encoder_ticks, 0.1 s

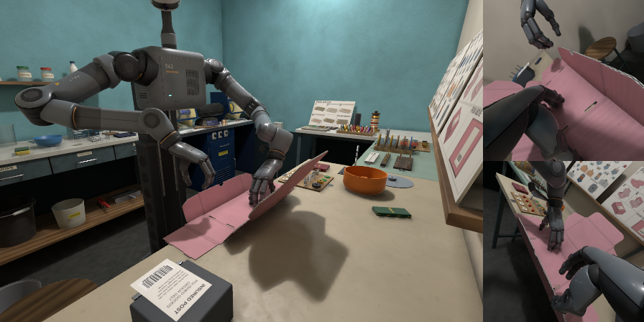R joints -9 66 -25 133 37 -46 20, 439 -223 929, 3 2 -100, 85 52 4, 42, tips 17 18 123, 26 76 125, 6 76 124, -15 76 121. L joints 43 26 -57 78 76 -53 -52, 558 -23 836, 10 -3 -99, 3 100 -2, 96, tips 17 12 121, 29 -106 123, 6 -108 124, -18 -106 121. Torso joints 747. Base. Camera 962 -664 1204, -59 75 -30, 79 62 -1
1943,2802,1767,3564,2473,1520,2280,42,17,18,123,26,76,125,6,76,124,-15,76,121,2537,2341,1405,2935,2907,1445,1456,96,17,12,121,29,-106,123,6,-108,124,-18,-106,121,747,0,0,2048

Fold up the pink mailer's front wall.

1911,2969,1825,3533,2750,1645,2071,42,17,18,123,26,76,124,6,76,124,-15,75,121,2541,2326,1394,2905,2907,1443,1449,88,16,8,122,29,-107,123,6,-102,126,-18,-107,121,746,0,0,2048
